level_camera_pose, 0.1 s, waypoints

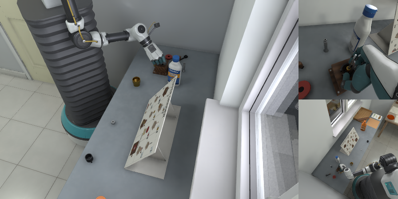R 60 809 1005, 34 92 18, 47 0 -88, 15, tips 17 26 107, 17 67 107, 6 44 70, -10 40 63, -22 40 57. Base. Camera 873, -1 75 66, 100 2 0
R515702501534592518547500412015t500500500i500500500m500500500r500500500l500500500 B500500500

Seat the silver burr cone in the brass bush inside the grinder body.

R515702501535592518547500412014t500501499m500500504r500500501
